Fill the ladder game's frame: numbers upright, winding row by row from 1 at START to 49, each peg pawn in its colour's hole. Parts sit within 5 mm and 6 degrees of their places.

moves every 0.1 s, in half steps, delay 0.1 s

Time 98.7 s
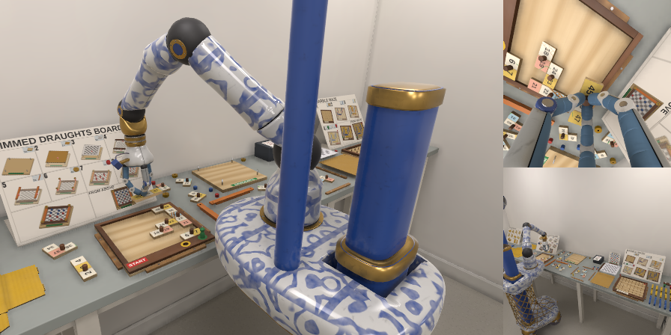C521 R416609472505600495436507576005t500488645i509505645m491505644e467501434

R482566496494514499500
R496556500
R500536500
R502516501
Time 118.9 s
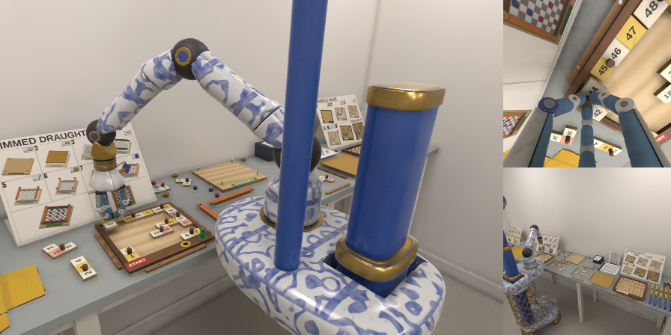C521 R399622459498600501571502430006t500490646i510506646m490506645e465510453

hold
hold
hold
R499504502503500499500
R499508502
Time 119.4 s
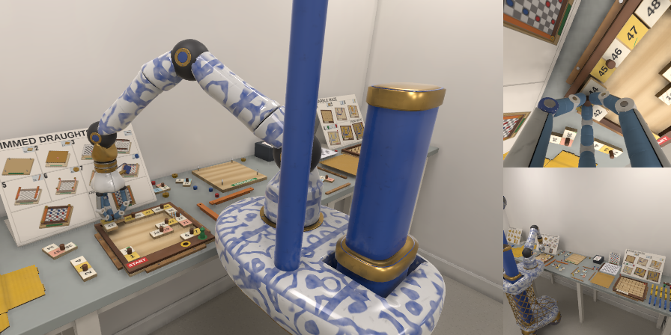C521 R399623459498600501571502430006t500490646i510506646m490506645e464510453

R500510500
R500510500
R500510500
R499510502
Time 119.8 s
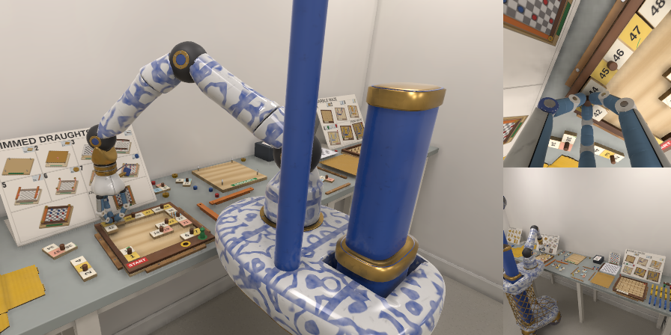C521 R399625459498600502571502430006t500490646i510506646m490506645e464511453

R499508502
R499506502
hold
hold
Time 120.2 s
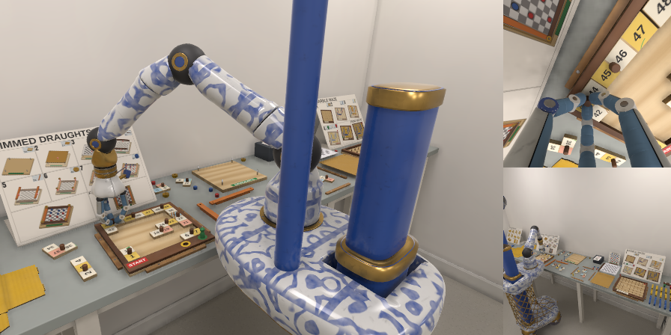C521 R399627459498600502571502430006t500490646i510506646m490506645e463512453

Rt500512493i486492492m514494492
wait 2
Rt500506497i493496496m507496496
Rt500499500i500499500m500499500
Ri501500500m499500500
Rt500498500i501501500m499501500
Rt500498500i502501500m498501500
hold
Ri501501500
hold
R500490500t500495500i505503500m496502500
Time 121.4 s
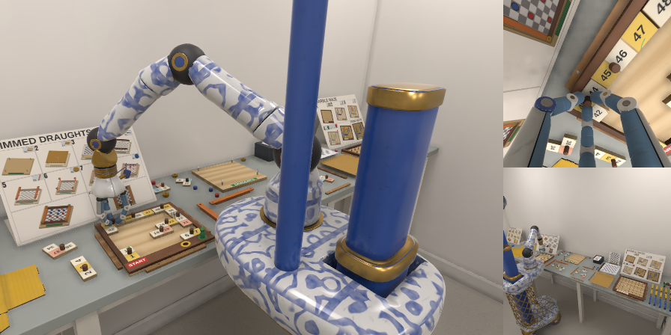C521 R399627459498600502571502430012t500486646i512508646m488507646e463512453

R500470500t500494500i506503500m495503500
R514456508t500495501i505502501
R539452522500504500500t500497501i502501501m497502501
R569460537498510499500
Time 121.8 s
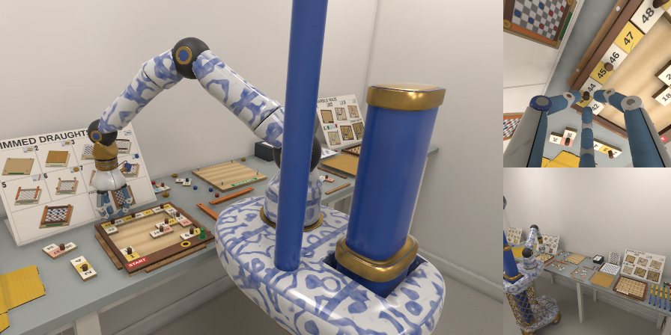C521 R403619461498600502570503429024t500480646i518510646m483510646e468506454

R593476552498518499500
R607488561498528499500
R608496561498538499500
R608500561499548497500
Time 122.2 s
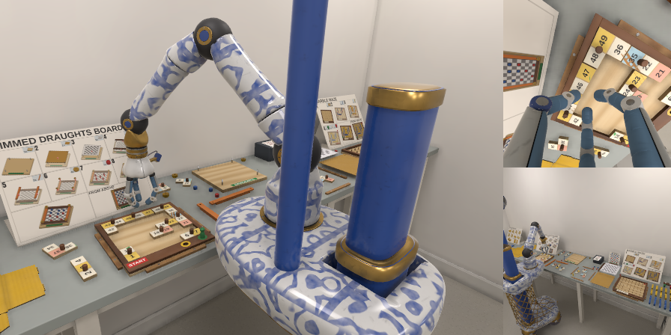C521 R421616472498600501558502419025t500480647i518510647m482510647e478498457

R607500561499552497500e543470506
R607500561498556499500
R605500560500556500500
R605500560501556498500
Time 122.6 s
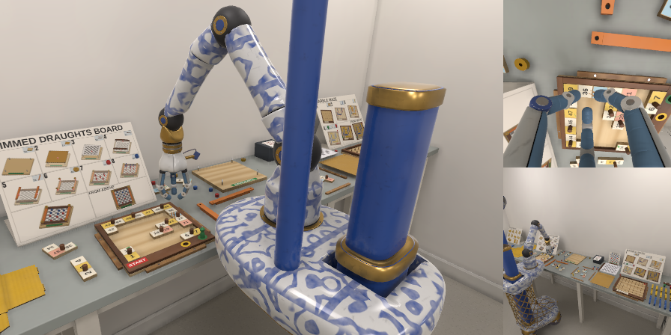C521 R444616486498600501522501402025t500480647i518510647m482510647e489491460

R604500557499556497500
R606500558498556499500
R603500559498554499500
R605500560498554499500
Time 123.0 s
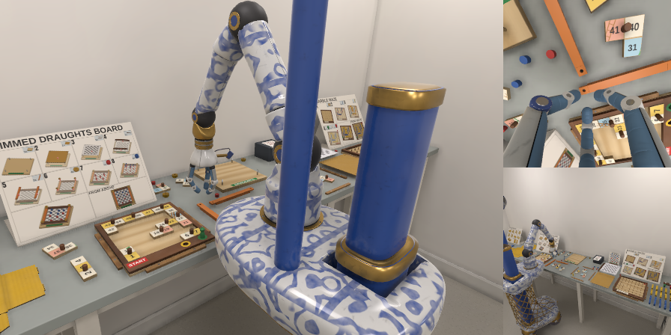C521 R466616499498600501480500402025t500480647i518510647m482510647e499487464

R601500558501554498500
R603500559501556498500e529502517
R603500559498554499500e528504521
R603500559498554499500
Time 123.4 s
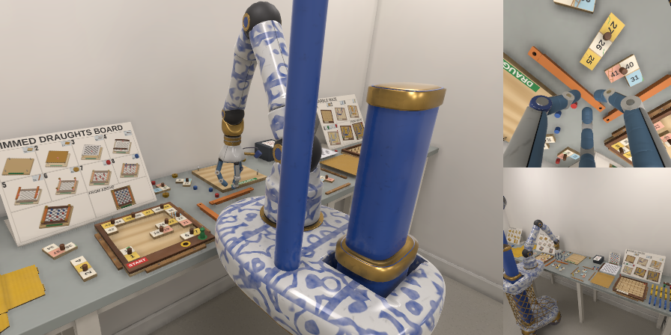C521 R488616512499600500442500419025t500480647i518510647m482510647e507487468

R604500557501554498500
R606500558501556498500
R605500560501556498500
R603502559501554498500
